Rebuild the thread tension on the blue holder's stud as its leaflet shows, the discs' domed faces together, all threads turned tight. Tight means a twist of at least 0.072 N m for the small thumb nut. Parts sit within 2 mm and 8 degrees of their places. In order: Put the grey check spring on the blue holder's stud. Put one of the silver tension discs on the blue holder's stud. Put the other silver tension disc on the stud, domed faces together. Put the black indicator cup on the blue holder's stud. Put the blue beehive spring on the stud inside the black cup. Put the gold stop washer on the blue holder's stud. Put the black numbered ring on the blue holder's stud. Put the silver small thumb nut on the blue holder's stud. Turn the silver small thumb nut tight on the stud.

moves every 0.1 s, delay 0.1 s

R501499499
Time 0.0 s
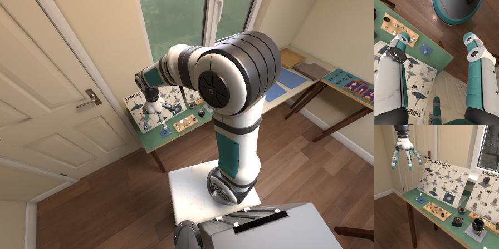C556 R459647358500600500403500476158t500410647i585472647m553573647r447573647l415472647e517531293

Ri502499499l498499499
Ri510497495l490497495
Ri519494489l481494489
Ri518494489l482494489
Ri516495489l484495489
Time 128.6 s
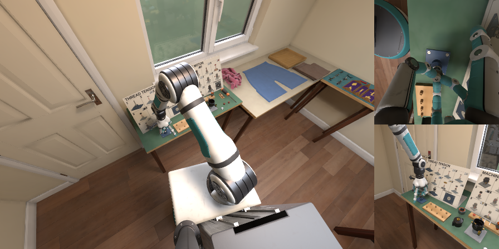C556 R457711378500600500536500593012t500486632i596469642m509511633r492512633l405469642e493566330

R502498499500540500500i495502502
R502498498500519500500
hold
hold
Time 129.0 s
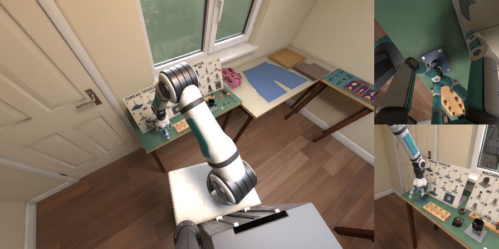C556 R457711378500600500574500567012t500486632i590471645m509511633r492512633l410471645e493566330

R501499499500500500500
hold
hold
hold
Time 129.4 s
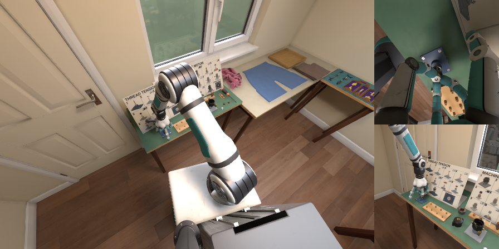C556 R457711378500600500574500567012t500486632i589471645m509511633r492512633l411471645e493566330

R501499499500500500500
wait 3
R502498499500499500500t500504497m496497497
R502498498500497500500t500502499m498499499r501498499
Rt500500499m500501500r500501500
R502499498500495500500t500499500
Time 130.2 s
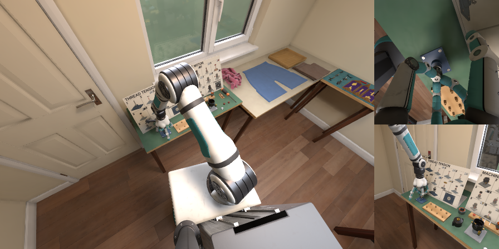C556 R457711378500600500573500568013t500486632i589471645m509511633r492512633l411471645e493566330

R502499498500477500500m500500499r499500500
R502499499500458501500t500499499m500500499r499500499
R501499500500449501500t500498499i502499499m501501499r498502499l498500499
R501499500500448500500t500497500m502502499r498503500
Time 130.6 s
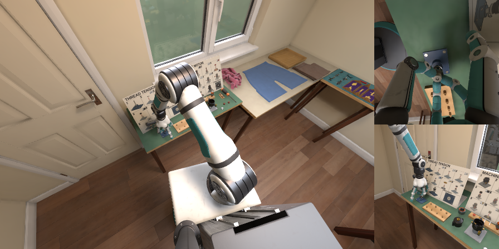C556 R457711378500600500547500588016t500485632i589471645m510513633r491513633l411471645e493566330

R500499499500447500500
R501498499500447500500i502500499l498499499
R501498500500447500500i510497494m500501500l489496493
R501499500500447501500i515495491r500500499l486495491
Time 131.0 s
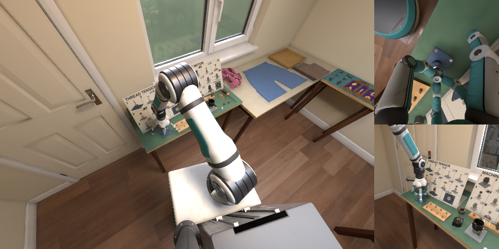C556 R457711378500600500471500596021t500482632i591470644m512515632r489516633l409471644e493566330

R501499499500447501500l485495490
R501499499500447500500i510497493l488496491
R501499499500447500500i508497493l492497493
R501499499500447500500i507498494l495498495
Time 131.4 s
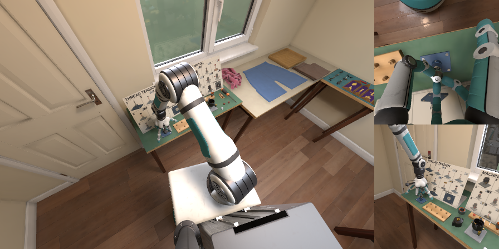C556 R457711378500600500412500547021t500482632i606466635m511515632r489515632l393465634e493566330

R501499500500447500500
R501499500500447500500
R501499499500457500500t500503500m498498500r501498500l499500499
R501499499500478500500t500505500m497496500r502496500
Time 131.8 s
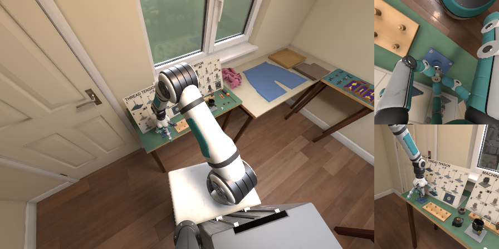C556 R457711378500600500404500471021t500482632i612464629m511515632r489515632l388463629e493566330

R501499499500505501500
R501499499501532501500t500500501m497496500r503496500
R501499499501548500500t500499500m497496500r500501500
R501499499500553500500t500502499m499499499r500499499
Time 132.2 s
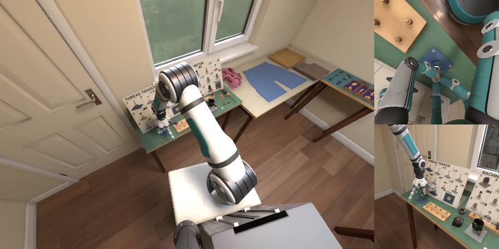C556 R457711378500600500404500472014t500485633i612464629m509512633r491513633l388463629e493565330

R502499500500553500500t500505497i497501502m498499497r501497497l501501502
R502499501500554500500t500506496i494502505m497498496r503495496l504501504
R501499500500554500500i494502505m497496496l506502505
R501498500500553500500i494502505m496496497l506502505
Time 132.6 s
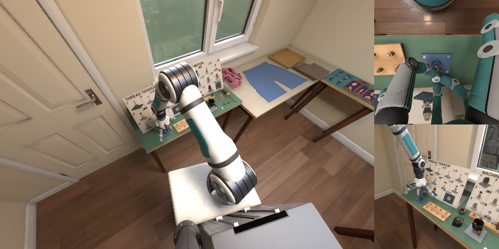C556 R457711378500600500413500549013t500487632i610465631m509511632r491513632l388464630e493566330

R502498500500548500500i494502505l506502505
R502498500500529501500i494502504l506502505
R502498499500510501500i494502504l506502505
Ri493502504l506502504
